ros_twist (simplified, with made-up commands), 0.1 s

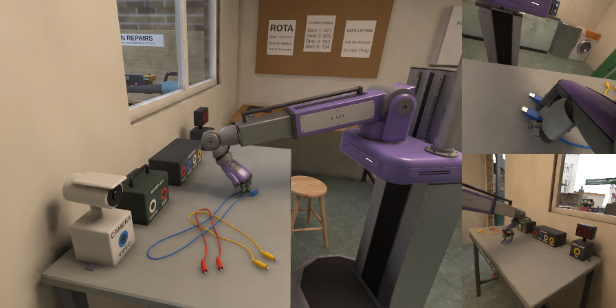R 553 -20 20, -19 -30 -94, -70 71 -9, 8, tips 15 28 122, 15 66 123, 6 36 87, -9 31 78, -18 32 70. Base. Camera 733 864 514, -13 -92 -37, -99 13 3

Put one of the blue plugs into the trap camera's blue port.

twist: {linear: {x: -0.010, y: 0.004, z: -0.015}, angular: {x: 0.00, y: 0.00, z: 0.00}}
gripper: {position: 0.008}
thumb: {thumb_x: 0.000, thumb_y: 0.000, thumb_z: 0.000}
index: {index_x: 0.000, index_y: 0.000, index_z: 0.000}
middle: {middle_x: 0.000, middle_y: 0.000, middle_z: 0.000}
ring: {ring_x: 0.000, ring_y: 0.000, ring_z: 0.000}
little: {little_x: 0.000, little_y: 0.000, little_z: 0.000}
cmd_vel: {linear: {x: 0.000, y: 0.000}, angular: {z: 0.00}}
